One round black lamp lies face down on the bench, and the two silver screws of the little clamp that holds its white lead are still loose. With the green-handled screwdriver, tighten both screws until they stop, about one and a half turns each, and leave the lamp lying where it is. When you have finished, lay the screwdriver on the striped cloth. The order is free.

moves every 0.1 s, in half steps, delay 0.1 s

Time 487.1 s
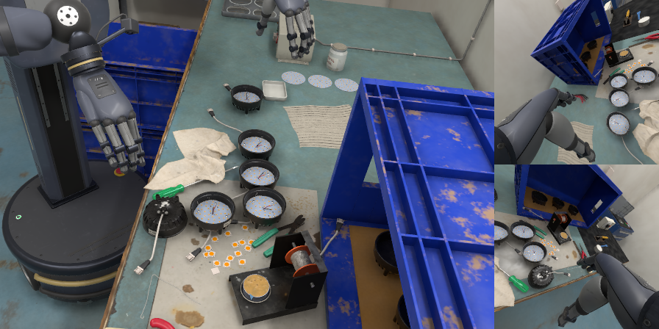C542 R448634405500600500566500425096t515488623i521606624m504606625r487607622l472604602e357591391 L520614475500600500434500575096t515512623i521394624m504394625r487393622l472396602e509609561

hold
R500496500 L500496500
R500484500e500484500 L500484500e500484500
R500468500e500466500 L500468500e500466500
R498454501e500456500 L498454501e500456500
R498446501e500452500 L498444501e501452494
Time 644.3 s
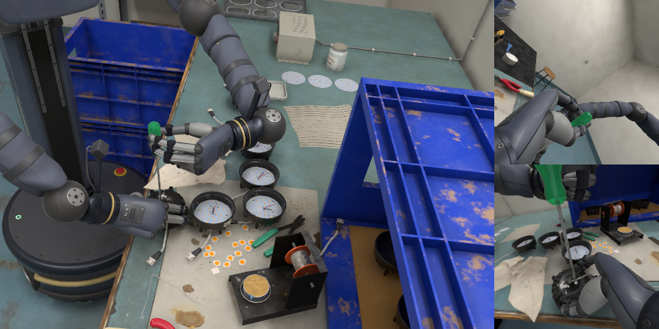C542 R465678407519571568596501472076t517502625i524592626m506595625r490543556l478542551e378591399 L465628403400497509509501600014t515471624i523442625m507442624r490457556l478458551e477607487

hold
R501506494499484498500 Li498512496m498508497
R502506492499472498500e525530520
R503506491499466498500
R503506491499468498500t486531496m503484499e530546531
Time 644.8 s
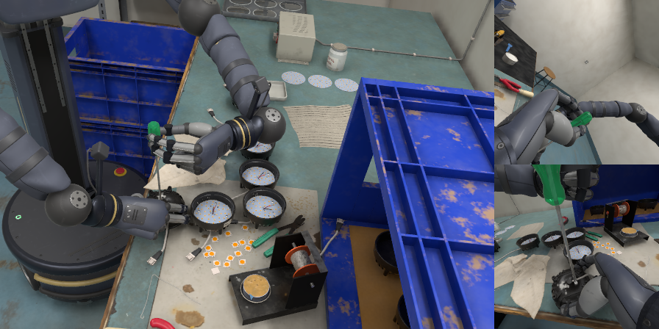C542 R464678407512571570598501483076t517501625i524592626m507594625r490543556l478542551e383595402 L465628403400497509509502600014t515471624i524441625m506442624r490457556l478458551e477607487

R503504493499478498500
L499512503502504499500
hold
hold
Lt497469484i497516493m500514494
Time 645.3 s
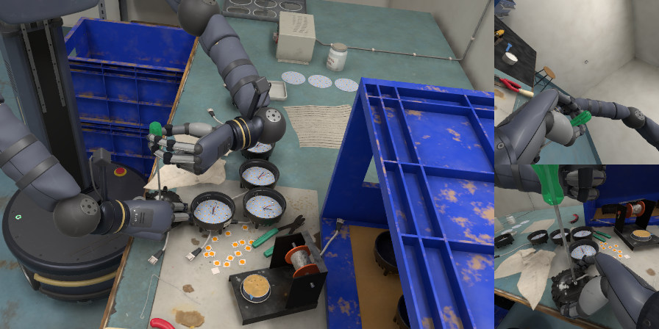C542 R464678407504570571600501493077t516501625i524591626m508594625r490543556l478542551e385599404 L465628404400497509509501600011t516466623i524440626m506440625r490457556l478458551e477607486

hold
L500506500
L500500500
L502494499t496471485
L502488499
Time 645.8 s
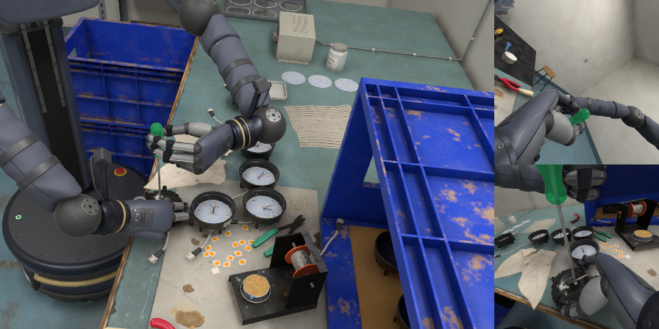C542 R465678407504570571600501494077t515501624i525591626m509594625r490543556l478542551e385599404 L464628404401497510510501599010t515465622i523439625m508440626r490457556l478458551e479607488

R500508493498504497500 L501486497497492499500
R496508493498514497500t490533496i498487500m500486499e471496481 L502490499497480499500
R495508496498522497500e454494473 L503494505499472498500t501473486m497516492
R493508497498526497500t492532497m499485499e445498471 L504498507499466498500t506474487i499512495m497518491
R492510496499528498500e445502474 L504498502499462498500
